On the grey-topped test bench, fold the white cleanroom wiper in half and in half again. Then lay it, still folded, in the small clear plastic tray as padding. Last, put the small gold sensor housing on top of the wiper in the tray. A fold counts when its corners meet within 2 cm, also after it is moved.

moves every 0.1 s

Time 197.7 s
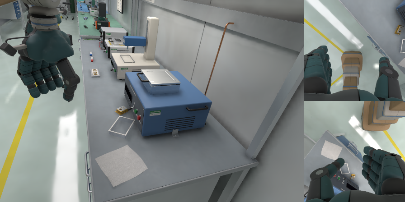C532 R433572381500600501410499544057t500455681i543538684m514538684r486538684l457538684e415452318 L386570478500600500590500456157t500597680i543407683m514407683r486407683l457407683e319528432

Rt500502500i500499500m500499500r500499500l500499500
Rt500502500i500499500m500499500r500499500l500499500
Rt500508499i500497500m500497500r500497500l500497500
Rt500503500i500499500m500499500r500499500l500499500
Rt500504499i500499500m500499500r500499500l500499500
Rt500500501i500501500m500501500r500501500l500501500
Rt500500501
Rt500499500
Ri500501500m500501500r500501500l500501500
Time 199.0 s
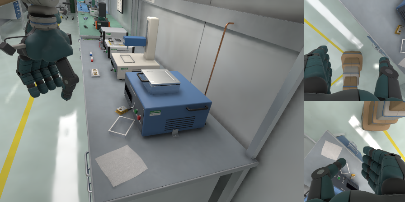C532 R433572380500600501410499544052t500459680i543537683m514537683r486537683l457537683e415453317 L386570478500600500590500456157t500597680i543407683m514407683r486407683l457407683e319528432

hold
hold
hold
hold
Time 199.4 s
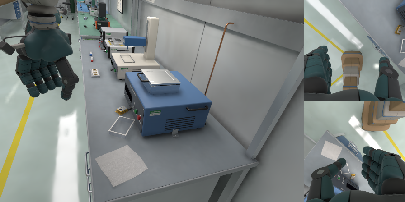C532 R433572380500600501410499544052t500459680i543537683m514537683r486537683l457537683e416453316 L386570478500600500590500456157t500597680i543407683m514407683r486407683l457407683e319528432

R498499498
R497499500501499501500
R496499502503499502500
R495500503504498503500
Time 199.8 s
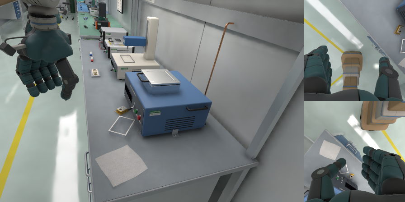C532 R432572382498600504410496543052t500459680i543537683m514537683r486537683l457537683e416453316 L386570478500600500590500456157t500597680i543407683m514407683r486407683l457407683e319528432

R495500504505497503500
R494500507507497504500
R493500509508497505500
R493500510509496505500
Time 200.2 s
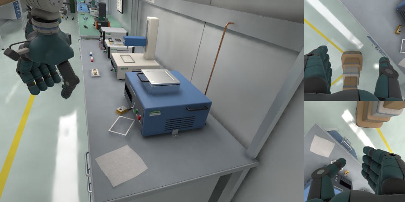C532 R430573386491599514408486537052t500459680i543537683m514537683r486537683l457537683e419456313 L386570478500600500590500456157t500597680i543407683m514407683r486407683l457407683e319528432

R494500511510495505500
R494499513512495505500
R495498515513496505500
R497496516515496505500
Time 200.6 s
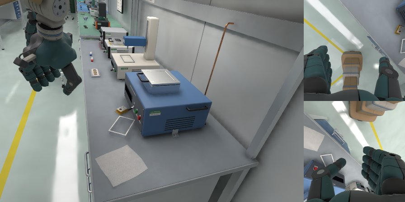C532 R428574394482594530407474527052t500459680i543537683m514537683r486537683l457537683e423461309 L386570478500600500590500456157t500597680i543407683m514407683r486407683l457407683e319528432

R498495516516496504500
R500495517517497503500
R504493517518498502500
R508492516518499501500
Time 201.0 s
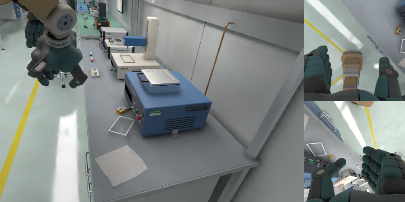C532 R430572403476583551408464515052t500459680i543537683m514537683r486537683l457537683e429469302 L386570478500600500590500456157t500597680i543407683m514407683r486407683l457407683e319528432

R512491514519500500500
R515491513519501498500
R519491510519502496500
R523491508518504493500e509528481
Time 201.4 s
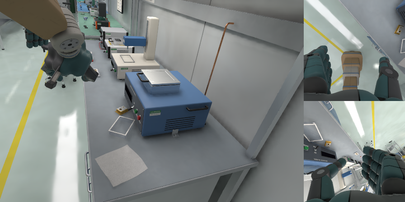C532 R439570411480566572407465507052t500459680i543537683m514537683r486537683l457537683e433480295 L386570478500600500590500456157t500597680i543407683m514407683r486407683l457407683e319528432

R526490506517504491500e507527482
R527490503515504489500e505527483
R527489501514504488500e505528483
R528488499513504486500e504527483
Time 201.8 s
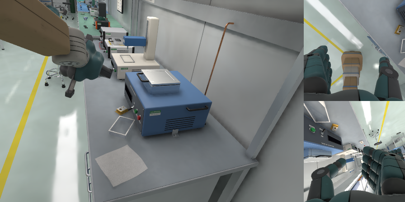C532 R452567415495551586403479507052t500459680i543537683m514537683r486537683l457537683e436491288 L386570478500600500590500456157t500597680i543407683m514407683r486407683l457407683e319528432

R528488498511504484500e503528484
R527489496509504483500e502528486
R527491494507505483500
R527493492505505483500
